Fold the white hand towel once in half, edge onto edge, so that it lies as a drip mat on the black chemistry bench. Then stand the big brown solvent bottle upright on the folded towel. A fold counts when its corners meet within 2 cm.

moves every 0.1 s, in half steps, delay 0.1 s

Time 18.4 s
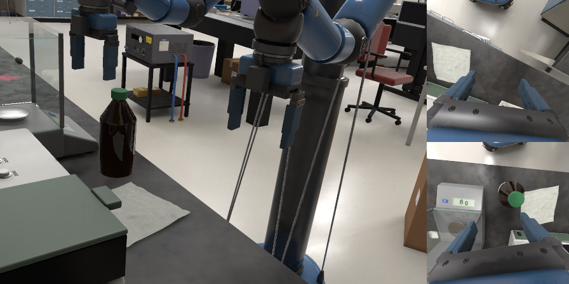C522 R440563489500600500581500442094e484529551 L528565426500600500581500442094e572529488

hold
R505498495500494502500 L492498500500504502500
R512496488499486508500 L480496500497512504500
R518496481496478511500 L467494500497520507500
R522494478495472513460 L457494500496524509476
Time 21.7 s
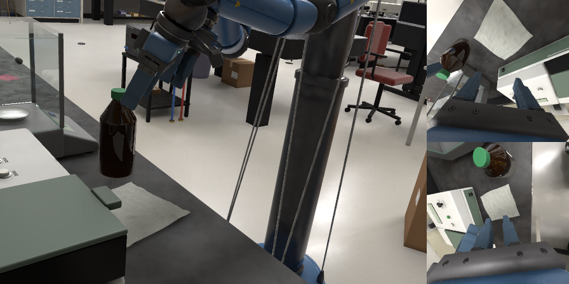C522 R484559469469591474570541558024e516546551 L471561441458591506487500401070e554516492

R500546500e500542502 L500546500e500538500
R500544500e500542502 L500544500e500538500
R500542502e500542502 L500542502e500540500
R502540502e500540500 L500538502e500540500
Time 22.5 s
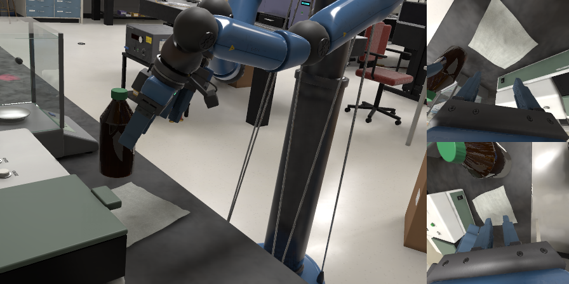C522 R484578468469591474570541558024e516563552 L471580441458591506487500401070e554533492

R500538500e500540500 L500538500e500538500
R500538500e500540500 L500538500e500538500
R500536502e500538500 L500536500e500538500
R502536502e500538500 L500536500e500538500
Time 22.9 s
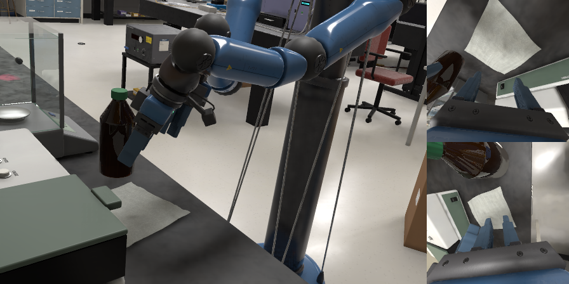C522 R484587468469591474570541558024e516572551 L471588441458591506487500401070e554541492

R502536500e500538500 L502536502e500538500
R500538500e500538500 L502536502e500538500
R500536500e500538498 L500534500e500536500
R500538500e500540500 L500538500e500538500
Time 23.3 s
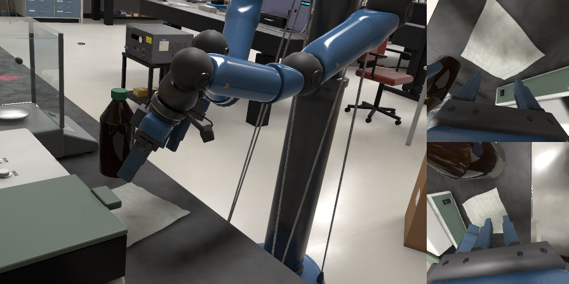C522 R484595469469591474570541558024e516580552 L471596441458591506487500401070e554550492

R500538500e500540500 L500540500e500538500
R500538500e500540500 L500540500e500538500
R500536502e500540500 L500536500e500538500
R500536502e500540500 L502536500e500540500
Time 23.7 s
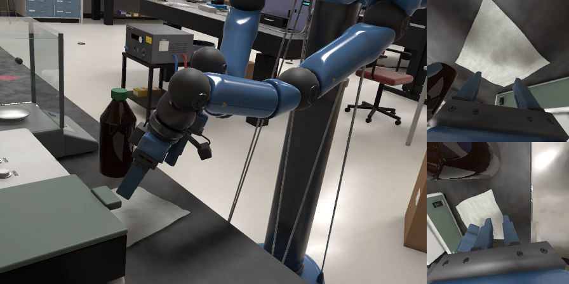C522 R484604468469591474570541558024e516589551 L471605441458591506487500401070e554559492

R502534500e500538498 L502532502e500538500
R502526500e499534496 L500526502e498536500
R500514500e499522496 L500516500e498522500
hold
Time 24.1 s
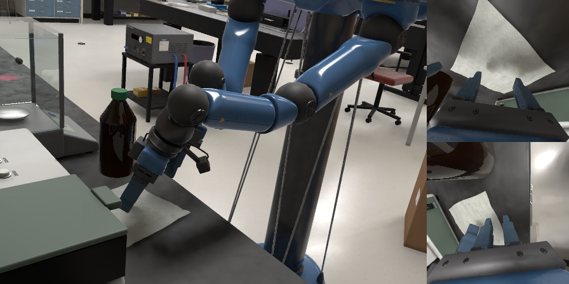C522 R484611469469591474570541559024e516597551 L471612441458591506487500401070e554567492

R500500500
hold
hold
hold
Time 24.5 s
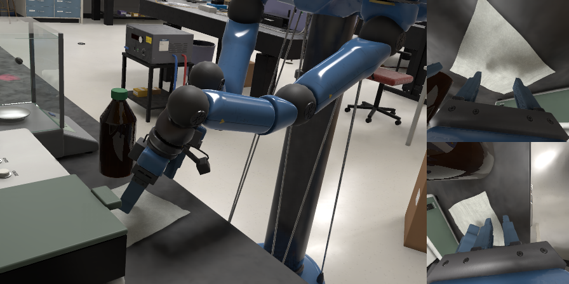C522 R484611469469591474570541558024e515598551 L471612441458591506487500401070e554568492

L500514502
L500528502
L500530502
L502524502
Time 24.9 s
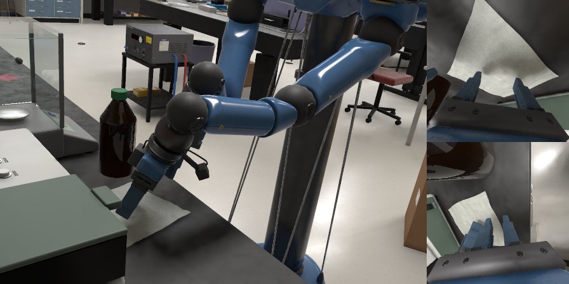C522 R484611468469591474570541558024e515598551 L471616441458591506487500401070e554569492

L502520502
L504516501500502500500
L519508497500506500500
L540506493500512500500
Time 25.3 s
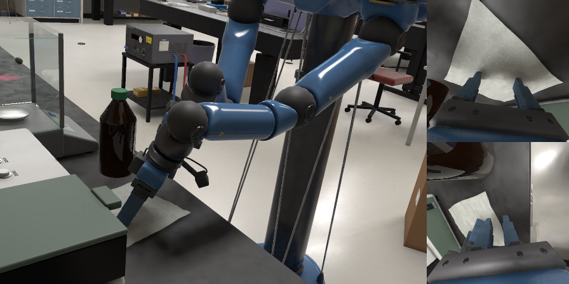C522 R484611469469591474570541558024e515598551 L471619442458590506486500401070e554570493

L552506491500516498500
L557506490500516498500
R499502494503500496500 L557506490500518500500
R498502489505500495500 L556506492500518500500
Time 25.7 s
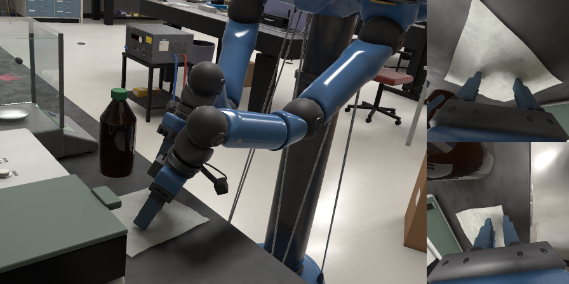C522 R484611468469592474570540559024e515598551 L482619440459591510475500403070e560576491

R497502485508500491500 L552506493500516498500
R495506481508500489500 L546504492500514498490
R496506477508500489500 L530488493500510498490
R496506477510500488500 L516474493498506498490
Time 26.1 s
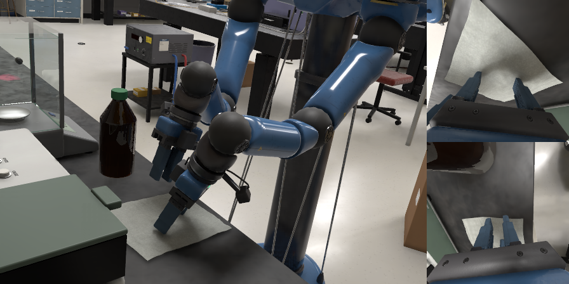C522 R483612465475595480573532561024e513594547 L493619438461591515464500407070e566580490

R496504479510500488500 L510474488494514491460
R495504481508500487500 L513486484489522484464
R496504479508500487500 L515496483485526481500
R496504479510500488500 L518500479485526481500
